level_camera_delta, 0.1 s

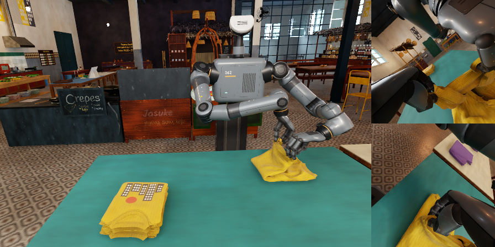R 449 436 994, -38 92 -1, 92 38 -4, 0, tips 17 41 122, 24 58 125, 6 59 125, -13 53 122. L 445 437 834, -40 92 -1, 92 40 6, 0, tips 17 -45 121, 25 -59 125, 6 -59 125, -13 -53 121. Base. Camera 1367, -1 32 95, 100 3 0

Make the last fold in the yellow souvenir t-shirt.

R521512501500500503499t505529485i498480491m500489495r500499499 L520513500500500504500t504475487i498520491m500510495r500500500 B500500500
